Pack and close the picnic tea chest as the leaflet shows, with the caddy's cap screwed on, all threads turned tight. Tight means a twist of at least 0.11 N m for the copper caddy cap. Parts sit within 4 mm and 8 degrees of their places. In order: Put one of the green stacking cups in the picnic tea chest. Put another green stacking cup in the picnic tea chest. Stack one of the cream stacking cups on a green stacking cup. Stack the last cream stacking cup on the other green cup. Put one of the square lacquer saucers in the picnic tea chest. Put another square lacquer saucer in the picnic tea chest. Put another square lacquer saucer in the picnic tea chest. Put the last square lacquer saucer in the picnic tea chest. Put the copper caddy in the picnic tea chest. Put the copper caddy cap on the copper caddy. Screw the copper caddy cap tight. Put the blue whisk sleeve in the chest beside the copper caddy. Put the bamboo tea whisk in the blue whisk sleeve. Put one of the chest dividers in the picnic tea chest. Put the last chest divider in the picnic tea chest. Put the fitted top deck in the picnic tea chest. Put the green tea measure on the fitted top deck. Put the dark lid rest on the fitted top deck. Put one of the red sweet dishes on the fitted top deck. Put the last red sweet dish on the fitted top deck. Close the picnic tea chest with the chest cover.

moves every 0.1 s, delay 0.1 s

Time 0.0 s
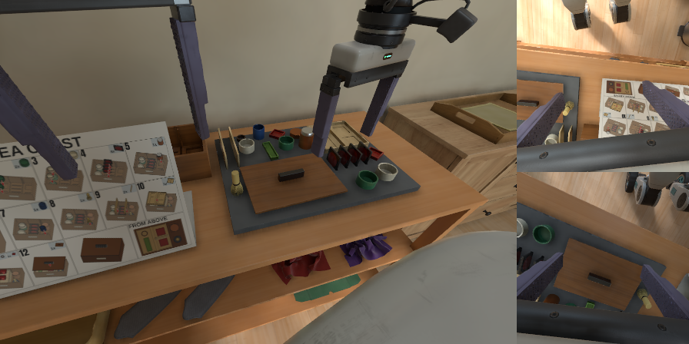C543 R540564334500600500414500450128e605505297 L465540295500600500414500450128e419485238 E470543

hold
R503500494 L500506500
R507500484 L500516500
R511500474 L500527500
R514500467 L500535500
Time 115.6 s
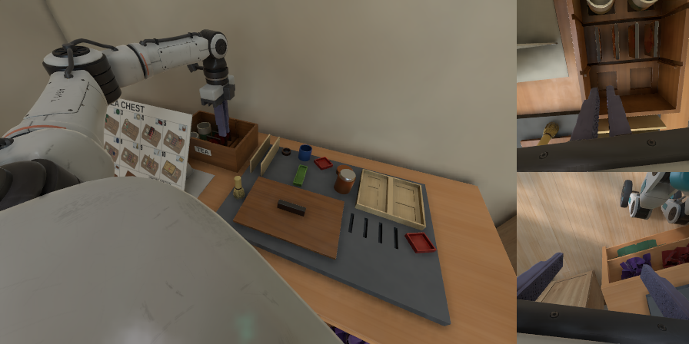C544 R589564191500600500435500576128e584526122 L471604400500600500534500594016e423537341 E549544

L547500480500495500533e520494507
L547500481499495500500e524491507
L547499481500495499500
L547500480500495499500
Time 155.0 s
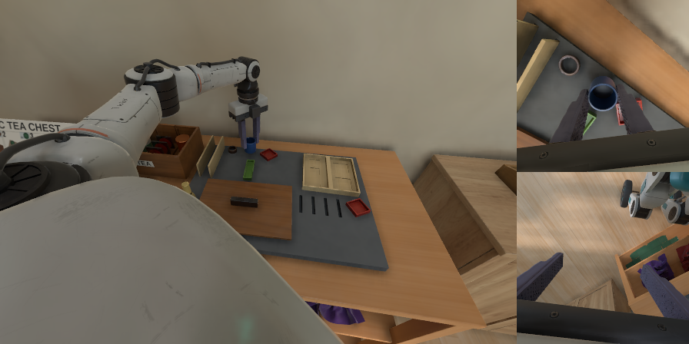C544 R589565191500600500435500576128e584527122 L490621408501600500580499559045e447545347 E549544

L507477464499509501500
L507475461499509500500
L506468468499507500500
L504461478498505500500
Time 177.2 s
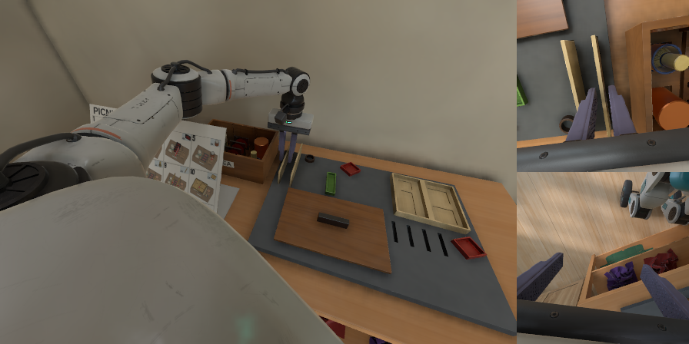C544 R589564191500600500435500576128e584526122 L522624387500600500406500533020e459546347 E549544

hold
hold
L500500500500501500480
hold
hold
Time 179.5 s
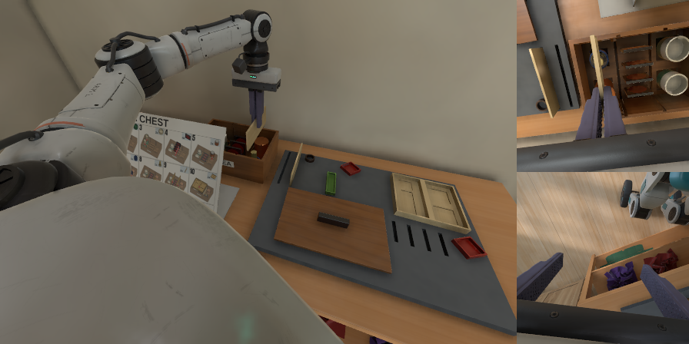C544 R589564191500600500435500576128e584526122 L494594397500600500406500533005e441536346 E549544

L451503517e478500495
L455506516e481500495
L461507515e486502496
L470509511e491501497
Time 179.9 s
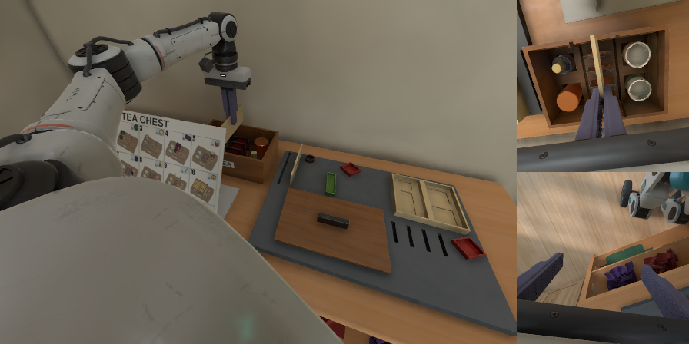C544 R589565191500600500435500576128e584527122 L473597405500600500406500533005e431537344 E549544

L481509507e494501498
L491505503e496504499
Le499502500
L500501500
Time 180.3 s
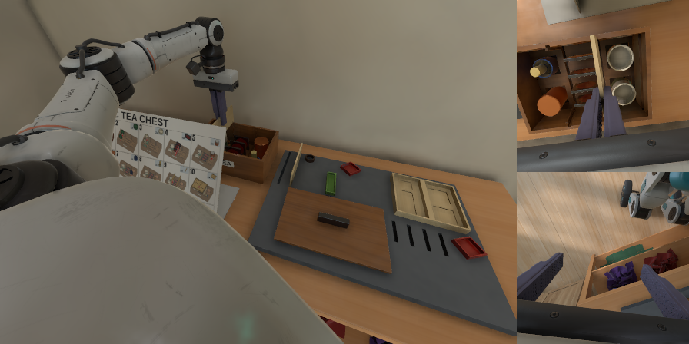C544 R589564191500600500435500576128e584526122 L466599407500600500406500533005e428538343 E549544

hold
hold
hold
L500500500502500499500
L501501500504500498500
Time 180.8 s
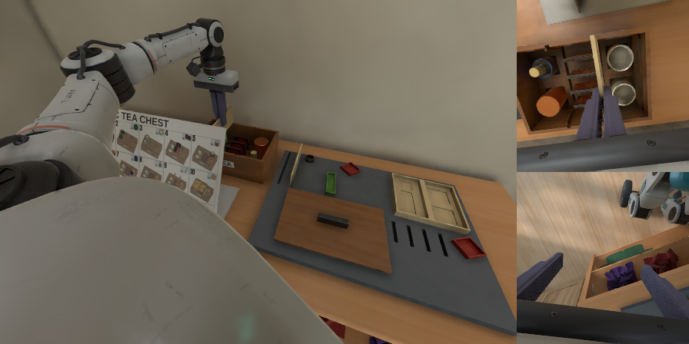C544 R589564191500600500435500576128e584526122 L466599407500600501406500533005e428538343 E549544

L500503500
L500506500
L500505499
L499502498
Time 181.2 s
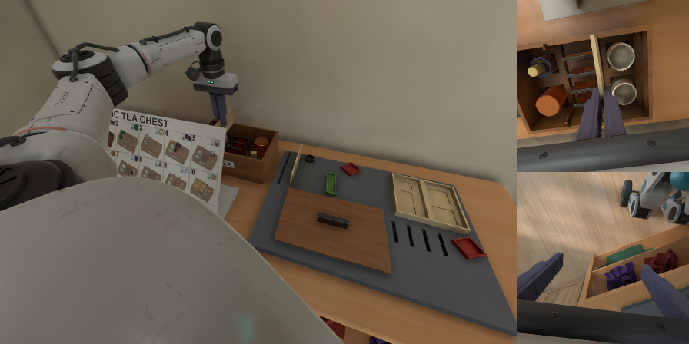C544 R589564191500600500435500576128e584526122 L466601407502600504406500533005e425539341 E549544

L499502499498500501500
L500504500496500501500
L501504500496500501500
hold
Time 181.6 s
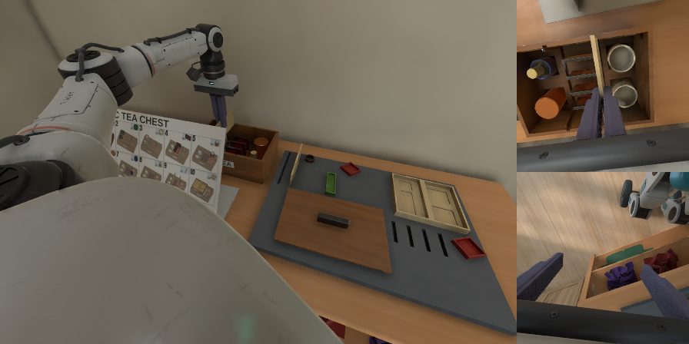C544 R589564191500600500435500576128e584526121 L466602407501600500406501533005e427539342 E549544

hold
L499508500
L499518500
L499524500
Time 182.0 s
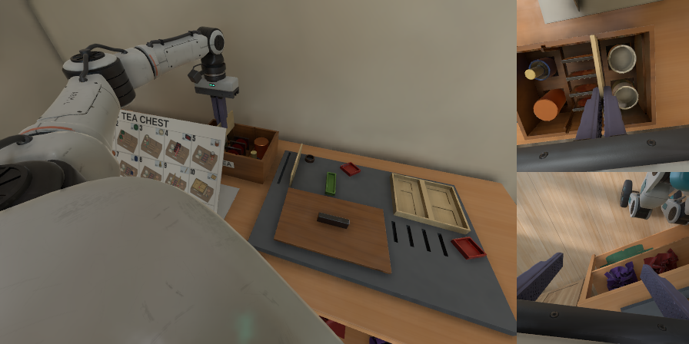C544 R589564191500600500435500576128e584526122 L466605407501600500406501533005e428539343 E549544

L499526501499500500500
L500524501
L499521501
L499515501500500501500
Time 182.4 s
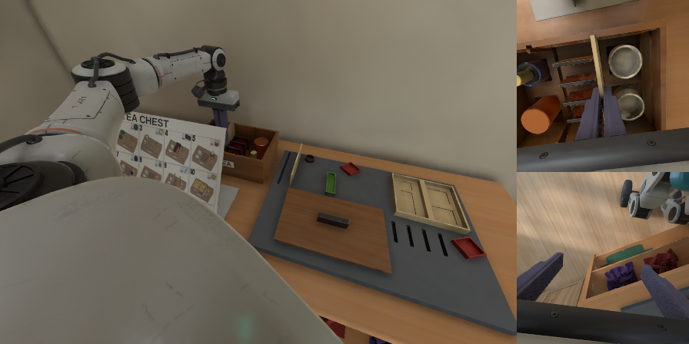C544 R589564191500600500435500576128e584526122 L466616407501600499406501533005e429542343 E549544

L499510501
L499506501
hold
hold
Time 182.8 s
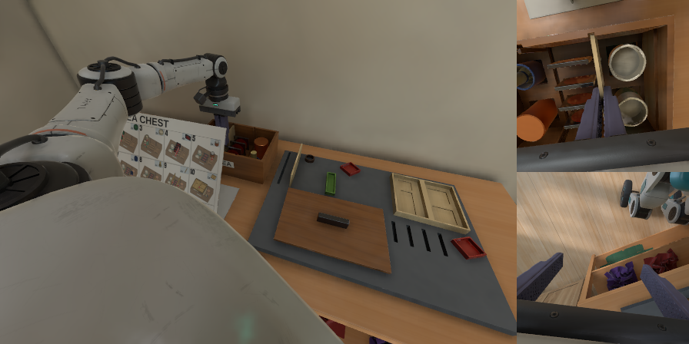C544 R589564191500600500435500576128e584526122 L466620408500600499406501533005e430544343 E549544

L499500500500500500510
L499500500500500500508
hold
hold
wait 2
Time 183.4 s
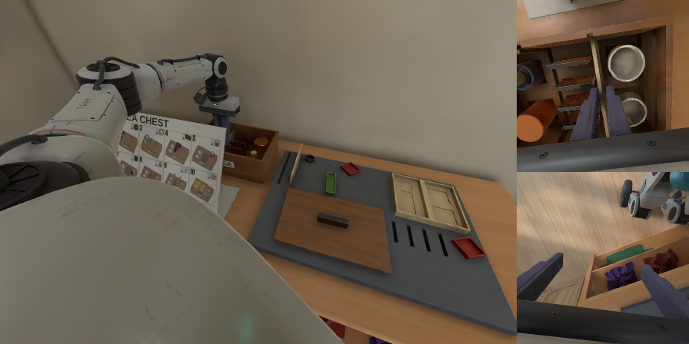C544 R589564191500600500435500576128e584526122 L466620408500600499406501533013e430544343 E549544

hold
hold
hold
L500490500
L501479500
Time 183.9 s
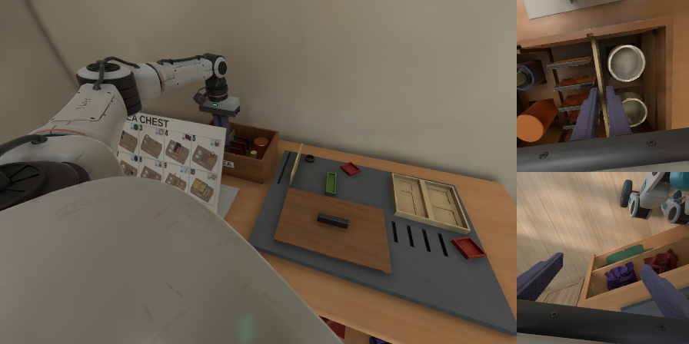C544 R589564191500600500435500576128e584526122 L466619408500600498406501533013e430544343 E549544

L505470499
Re500500500 L512469496500500500507e502488501
L527476490
L540486485
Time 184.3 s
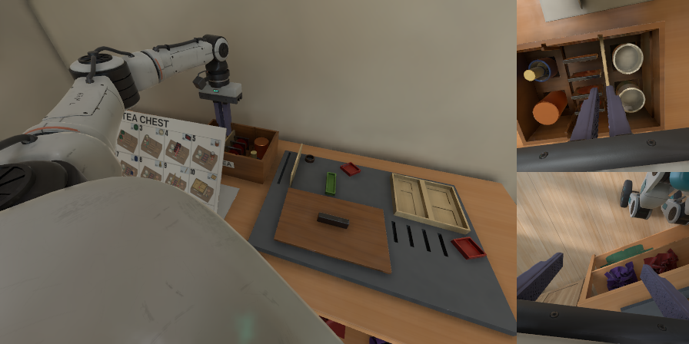C544 R589564191500600500435500576128e584526122 L470607406501600499406501533013e429540343 E549544

L546493483
L547497483
L548499483
L548500483
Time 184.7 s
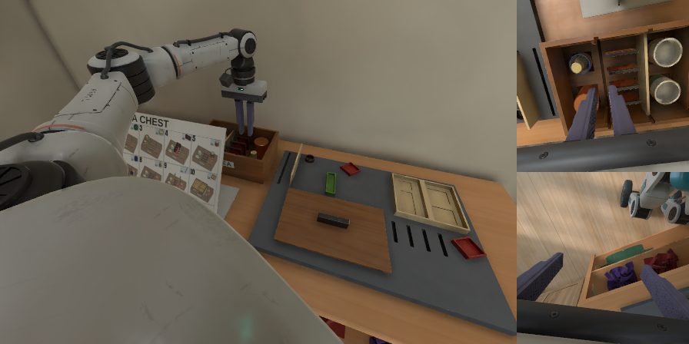C544 R589564191500600500435500576128e584526122 L490604399500600499406500533020e437539345 E549544

L547500483e526496503
L547500483501500500500
L547502483
L546505483
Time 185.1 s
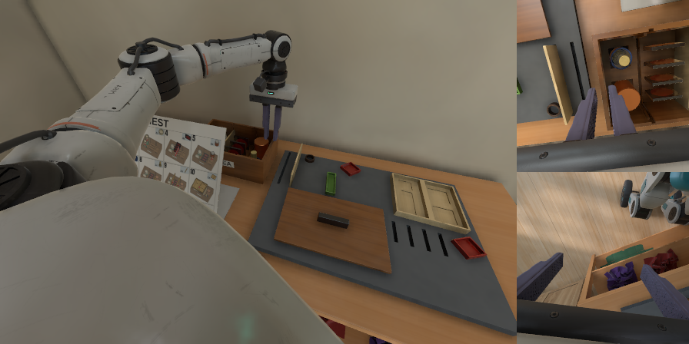C544 R589564191500600500435500576128e584526122 L511604391500600500406500533020e449538347 E549544

L542508485
L536510487500500499500
L527512490
L517513494
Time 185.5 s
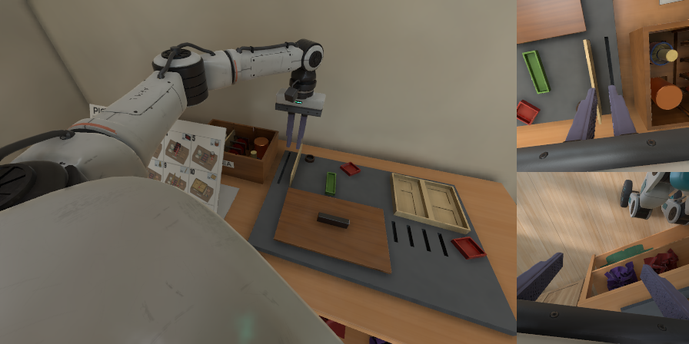C544 R589564191500600500435500576128e584526122 L528608385500600500406500533020e462539347 E549544

L508508498
L502503500
hold
hold
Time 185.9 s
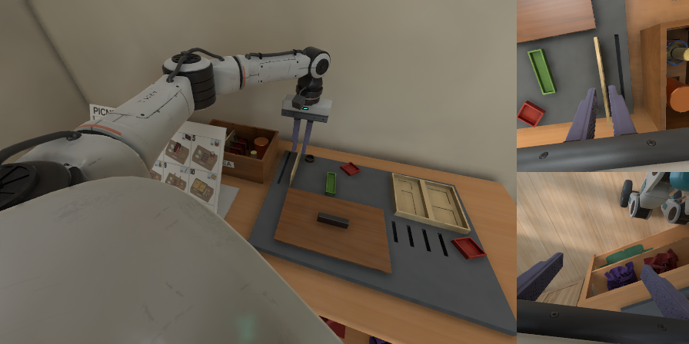C544 R589564191500600500435500576128e584526122 L531611384500600500406500533020e466541346 E549544

L499510500
L499520500
L499525500e501507500
L500526500501500500500
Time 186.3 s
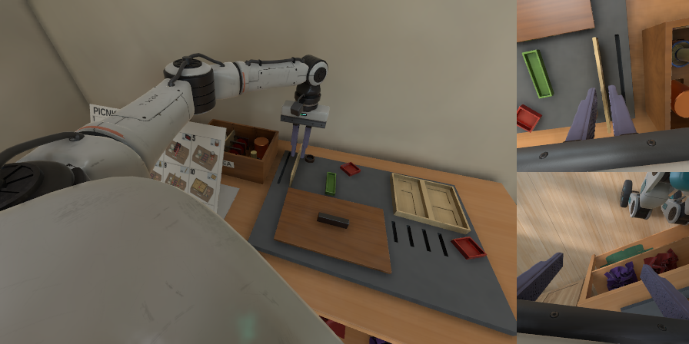C544 R589564191500600500435500576128e584526122 L531616384500600500406501533020e466543346 E549544

L500522500
L500516500
L500508500
hold
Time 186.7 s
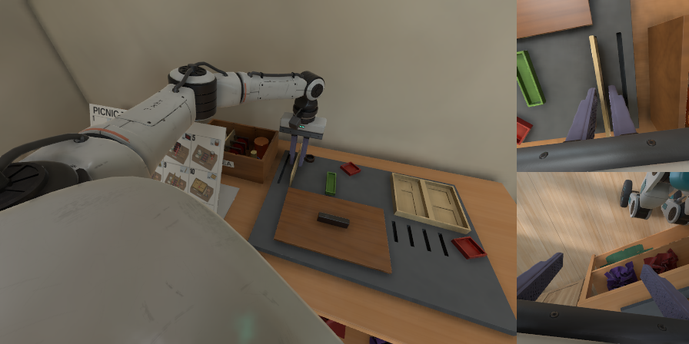C544 R589564191500600500435500576128e584526122 L531625384500600500406500533020e467546346 E549544

hold
L500500500500500500480
hold
hold
hold
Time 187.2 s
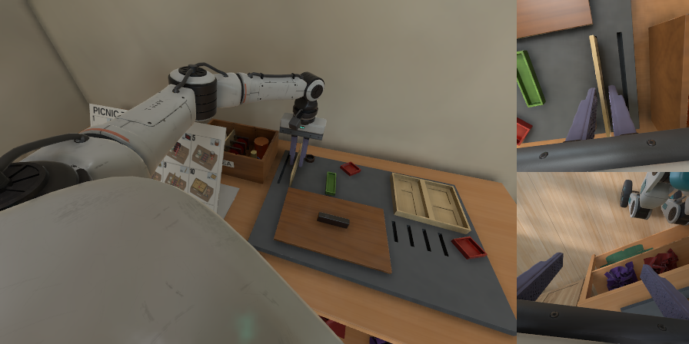C544 R589564191500600500435500576128e584526122 L531625384500600500406500533019e467546346 E549544

hold
hold
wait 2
L500490500
L500479500
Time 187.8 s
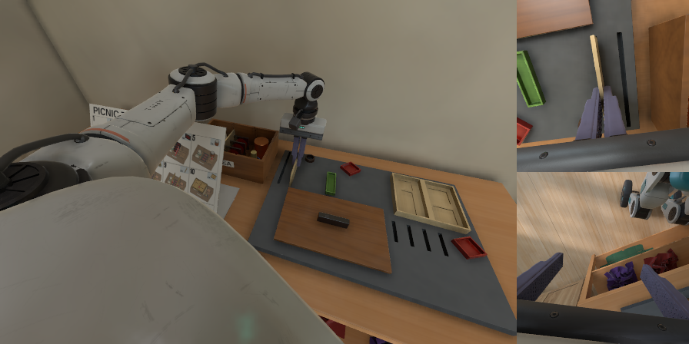C544 R589564191500600500435500576128e584526122 L531625384500600500406500533005e467546346 E549544

L500467500
L500460500
L500453500e500479500
L496451501e499478500
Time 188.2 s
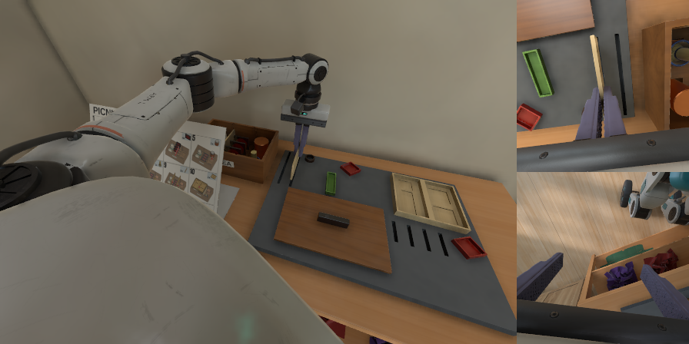C544 R589564191500600500435500576128e584526122 L531612384500600501406500533005e465541346 E549544

L480462507e486484501
L462478514e472490502
L453490518
L451495518
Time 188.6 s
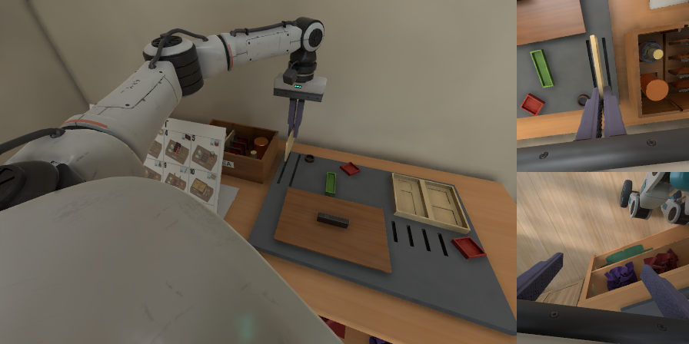C544 R589564191500600500435500576128e584526122 L523595387500600501406500533005e459534347 E549544

L451499518
L451502518500500501500
L455505516
L461507514
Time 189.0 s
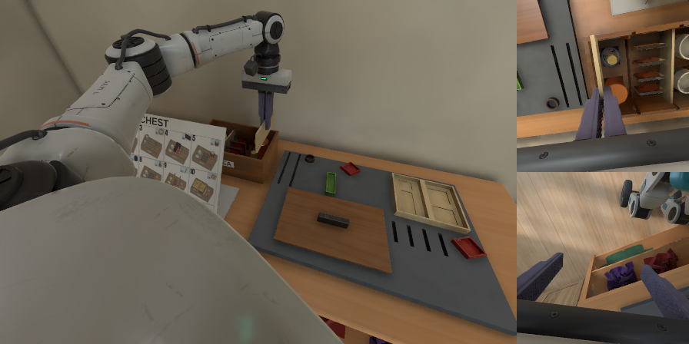C544 R589564191500600500435500576128e584526122 L501595395500600500406500533005e444535346 E549544

L471509511
L481510508
L491507504
hold
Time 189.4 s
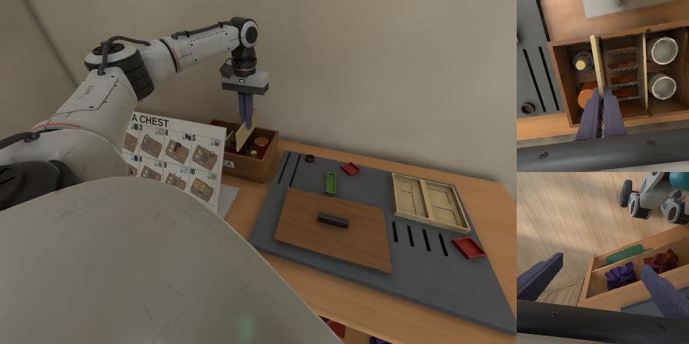C544 R589564191500600500435500576128e584526122 L488598400500600500406500533005e436537345 E549544

hold
hold
hold
L500500500502500499500
L500501499504500498500
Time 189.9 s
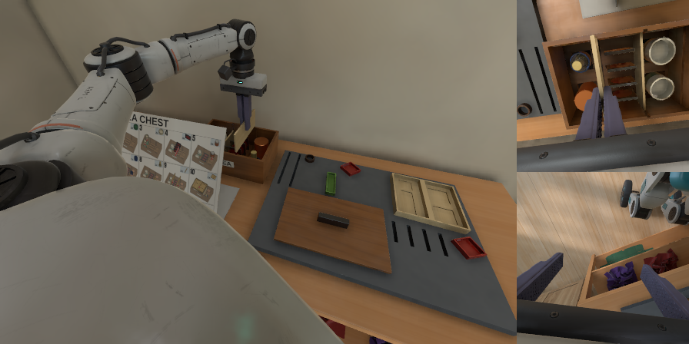C544 R589564191500600500435500576128e584526122 L487599400500600500406500533005e436537345 E549544

L500504499503500498500
L500506500
L500505499
L499502497
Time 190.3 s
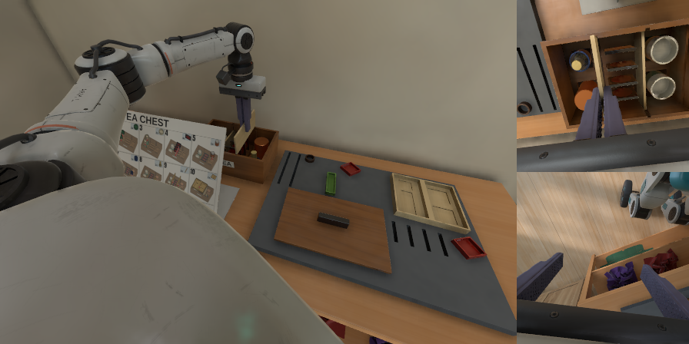C544 R589564191500600500435500576128e584526122 L487601400502600504406501533005e433538344 E549544

L499503498498500501500
L500504501496500501500
L500504501496500501500
hold
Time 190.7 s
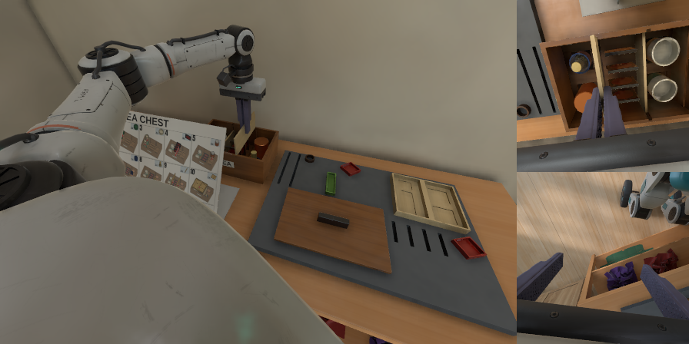C544 R589564191500600500435500576128e584526122 L487602400501600501406501533005e434538345 E549544

hold
hold
L500508499
L500517499
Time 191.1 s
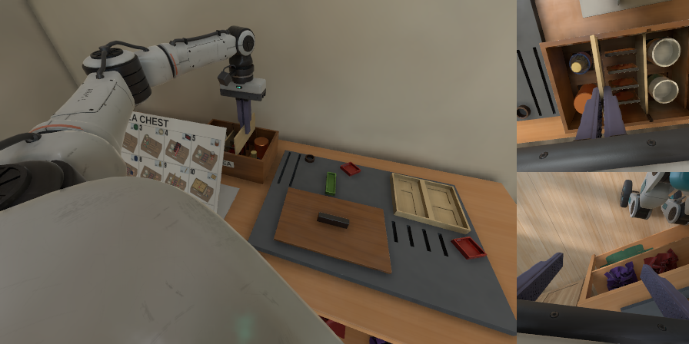C544 R589564191500600500435500576128e584526122 L487602400501600500406501533005e435539345 E549544

L500524500e502503500
L500526500
L500526500
L500527500
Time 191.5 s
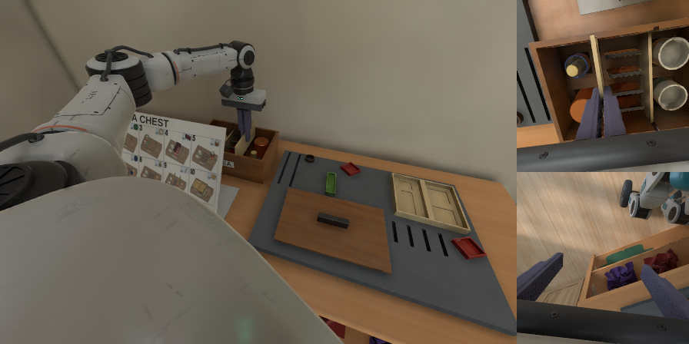C544 R589564191500600500435500576128e584526122 L487612400501600500406501533005e435540345 E549544

L500524500
L500520500
L500514500
L500510500
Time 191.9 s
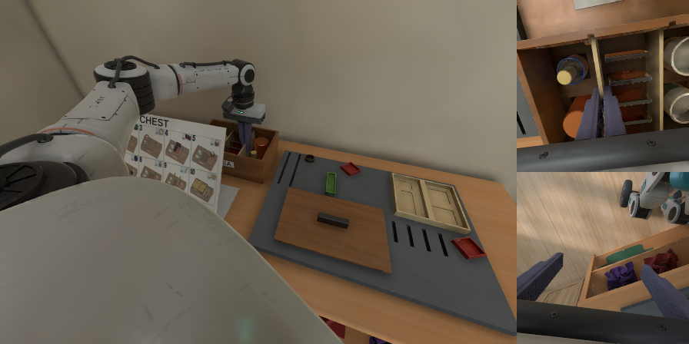C544 R589564191500600500435500576128e584526122 L487622400501600500406501533005e436544345 E549544

L500505500
hold
hold
L500500500500500501510
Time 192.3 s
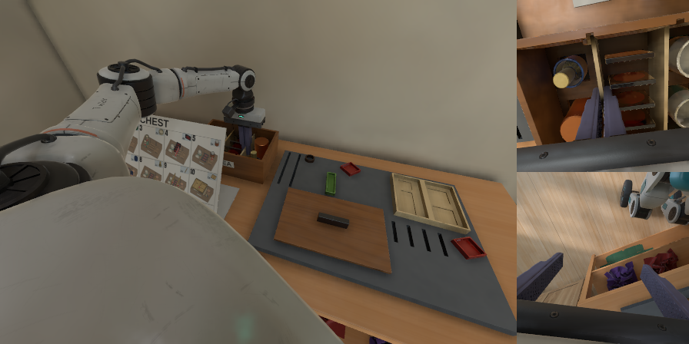C544 R589564191500600500435500576128e584526122 L487625400501600500406501533005e436545345 E549544

L500500500500500501508
hold
hold
hold
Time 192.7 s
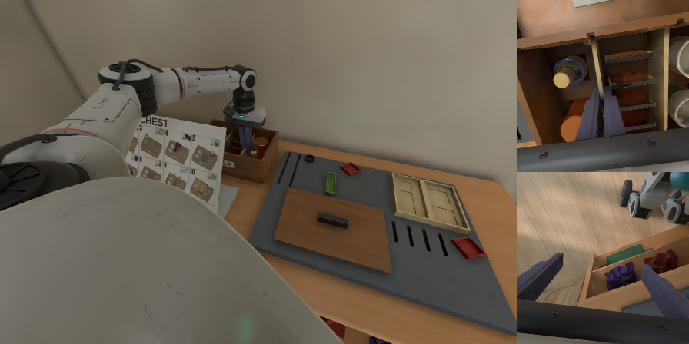C544 R589564191500600500435500576128e584526122 L487625400500600500406500533012e437545345 E549544

hold
hold
hold
hold
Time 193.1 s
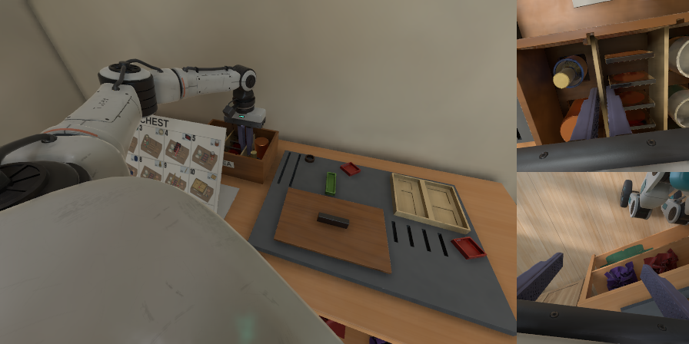C544 R589564191500600500435500576128e584526122 L487625400500600500406500533013e437545345 E549544

hold
hold
L500490500
L500479500
L500468500
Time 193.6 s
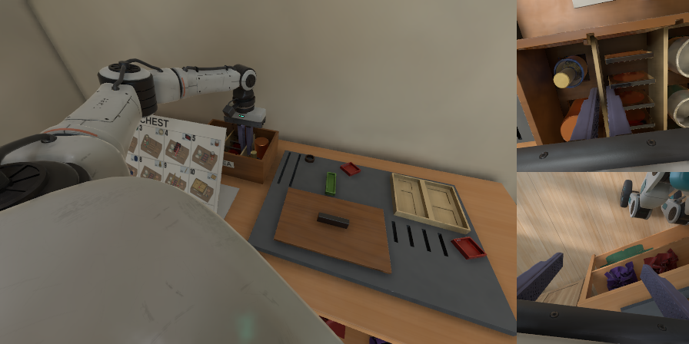C544 R589564191500600500435500576128e584526121 L487624400500600500406500533013e437544345 E549544

L501462500500499500500
L508465502500494500500
L514474504500488500515e515489503
L519484506500484500500
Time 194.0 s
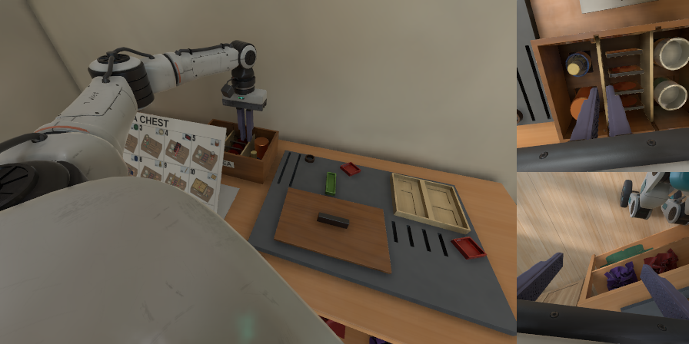C544 R589564191500600500435500576128e584526122 L488609400500600500404500529013e437540345 E549544

L520492507500482500500
L521497507500482500500
L521499506500482500500
L521500506500481500500
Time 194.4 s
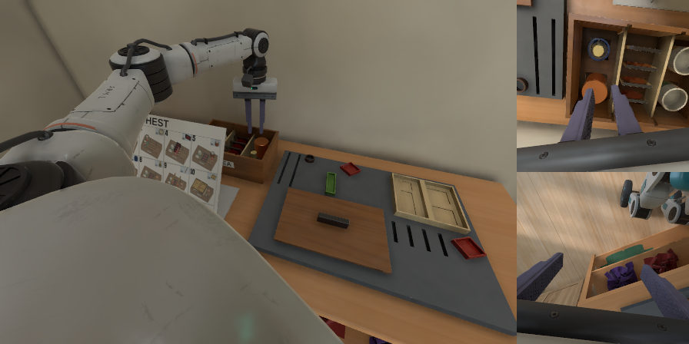C544 R589564191500600500435500576128e584526122 L497604403500600500400500504028e447538347 E549544

L521501507500482500500
L520502507501482500500
L518503506501484500500
L511502504501490500500
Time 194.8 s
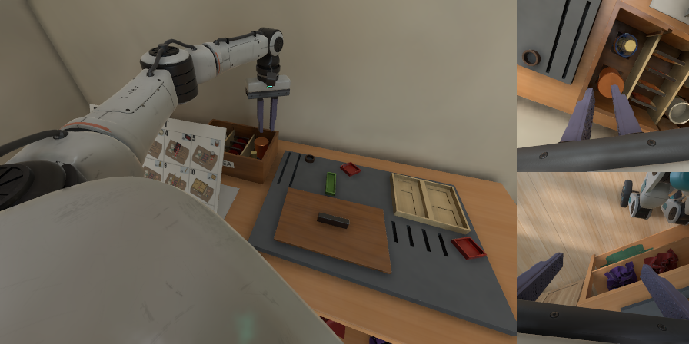C544 R589564191500600500435500576128e584526122 L506604406500600500403500476028e459538347 E549544

L504500501
hold
hold
hold
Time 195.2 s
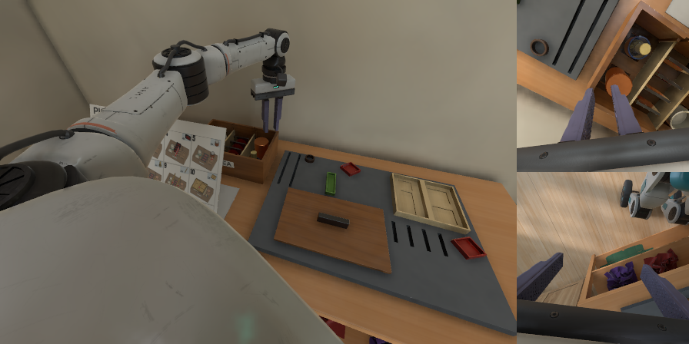C544 R589564191500600500435500576128e584526122 L509605407500600501406500467028e463539347 E549544

hold
B500500497
B500500489
B500500476
R500500499 L502500500 B500500464
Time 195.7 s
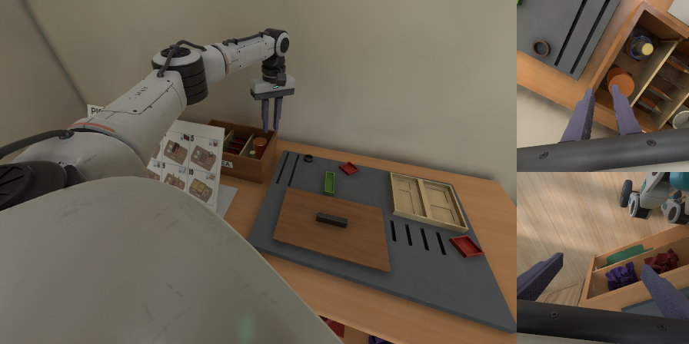C544 R589564191500600500435500576128e584526121 L509605407500600501406500467028e463539347 E549544

B500500453
L502500499 B500500444
R500500499 B500500436
B500500430
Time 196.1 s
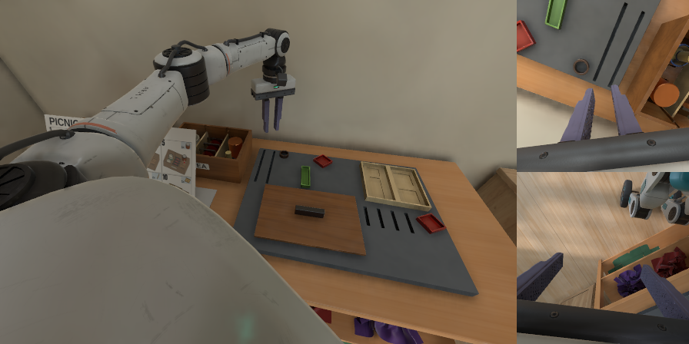C544 R589564190500600500435500576128e584527121 L509605407500600501406500467028e463539347 E549544

B500500426
B500500425
B500500425
B500500428
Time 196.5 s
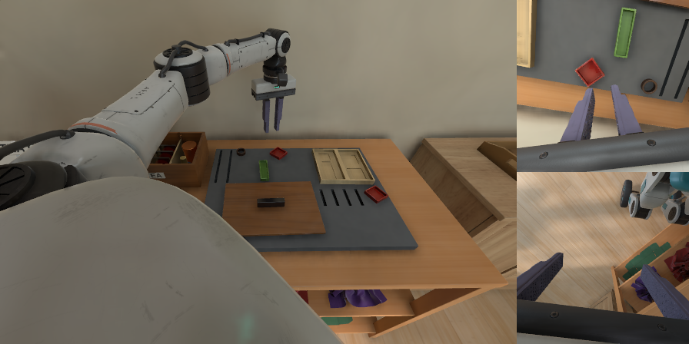C544 R589564190500600500435500576128e584527122 L510605406500600501406500467028e463539347 E549544

B500500432
B500500439
B500500447
B500500457
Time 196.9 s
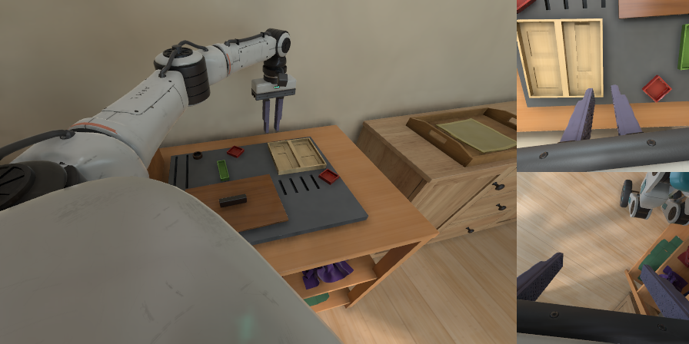C544 R589564190500600500435500576128e584527122 L509605406500600501406500467028e463539347 E549544

L499500501 B500500468
R500500501 B500500480
hold
R500500501 L498500501
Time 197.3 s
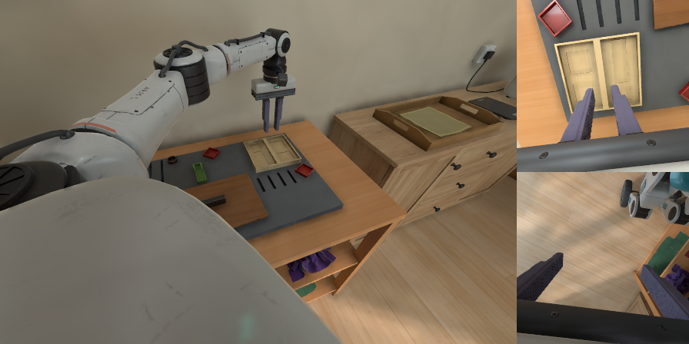C544 R589564191500600500435500576128e584527122 L509605407500600501406500467028e463539347 E549544

hold
L500500500
hold
hold
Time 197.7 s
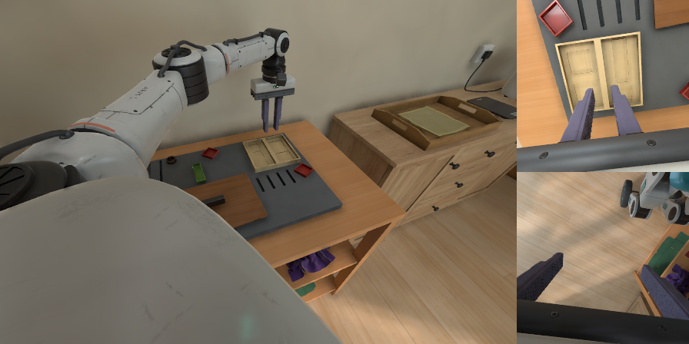C544 R589564191500600500435500576128e584526122 L509605407500600501406500467028e463539347 E549544

hold
L500510499
L500522498
L500531498499501500500
L501535498
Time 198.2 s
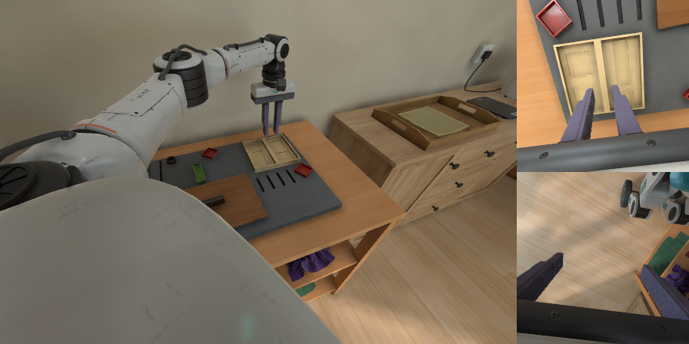C544 R589564191500600500435500576128e584526122 L509609406500600501406500467028e462541347 E549544

L501535499
L500531500
L500524500
L500517500
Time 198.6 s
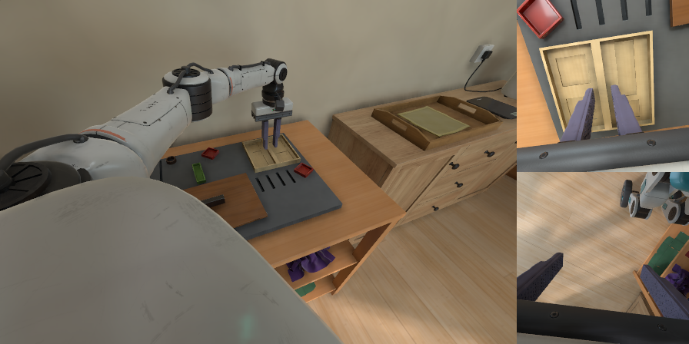C544 R589564191500600500435500576128e584526122 L509624406500600500405500468028e464548346 E549544

L500509500
hold
hold
L500500501500500500472
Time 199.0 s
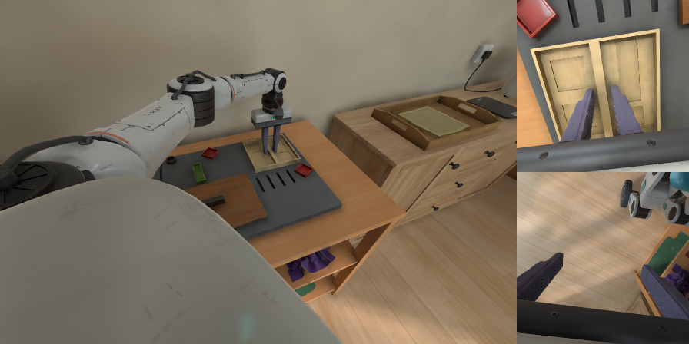C544 R589564191500600500435500576128e584526122 L509629406500600500405500468028e465550346 E549544

hold
hold
hold
hold
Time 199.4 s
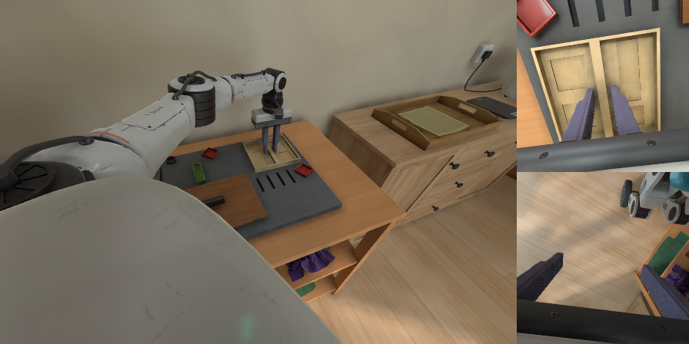C544 R589564191500600500435500576128e584526122 L509629406500600500405500468016e465550346 E549544

hold
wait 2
L500489500
L499478500
L497468500500502500500
